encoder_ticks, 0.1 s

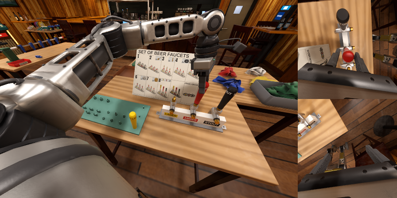R joints 121 61 -90 106 113 -111 50, 377 -281 311, 0 0 -100, 0 -100 0, 110. L joints 102 25 -90 79 109 -84 -37, 504 52 219, 0 -27 -96, -100 2 0, 44. Torso joints 452. Base. Head 34 42. Camera 109 47 451, 61 42 -67, 57 -82 0
3420,2738,1026,3253,3332,783,2613,110,3205,2331,1024,2943,3287,1092,1630,44,452,0,0,2048,2440,2527

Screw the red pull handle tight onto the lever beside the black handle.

3419,2738,1026,3253,3332,784,2613,110,3238,2278,993,2916,3261,1036,1690,44,452,0,0,2048,2439,2526
